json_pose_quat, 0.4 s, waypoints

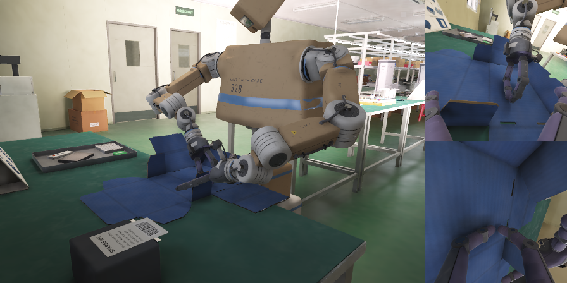R 342 68 821, 7 67 -74, -5 74 67, 3, tips 0 -9 145, 0 11 147. L 395 95 866, -16 -94 -30, -95 7 29, 126, tips 0 101 127, 0 -102 129. Base. Camera 950 749 1159, -65 -73 -23, -75 66 1
{"right": {"position": [0.342, 0.068, 0.821], "rotation": [0.041, -0.011, 0.932, 0.360], "gripper": 0.003, "thumb": [0.000, -0.009, 0.145], "index": [0.000, 0.011, 0.147]}, "left": {"position": [0.395, 0.095, 0.866], "rotation": [0.506, 0.610, -0.527, 0.307], "gripper": 0.126, "thumb": [0.000, 0.101, 0.127], "index": [0.000, -0.102, 0.129]}, "base": [0.000, 0.000, 0.000]}

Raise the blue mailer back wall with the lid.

{"right": {"position": [0.340, 0.067, 0.814], "rotation": [0.039, -0.011, 0.934, 0.355], "gripper": 0.021, "thumb": [0.000, -0.027, 0.151], "index": [0.000, 0.010, 0.147]}, "left": {"position": [0.346, 0.099, 0.891], "rotation": [0.530, 0.584, -0.526, 0.318]}}
